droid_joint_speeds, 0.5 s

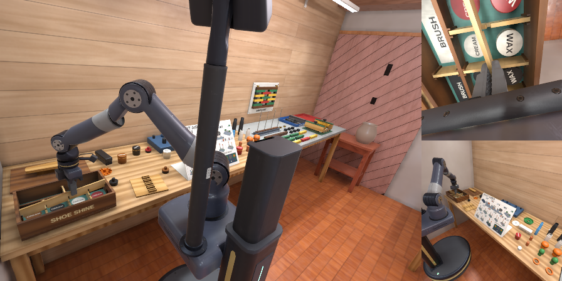R joints -49 55 67 0 58 -53, 424 414 91, 0 0 -100, -98 -21 0, 5. Torso joints 505. Base. Camera -440 472 688, 69 -61 -39, -61 -78 12

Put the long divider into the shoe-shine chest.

[0.00, 0.01, 0.03, 0.00, -0.05, 0.25, 1.00, 0.000, 0.000, 0.000, 0.000]
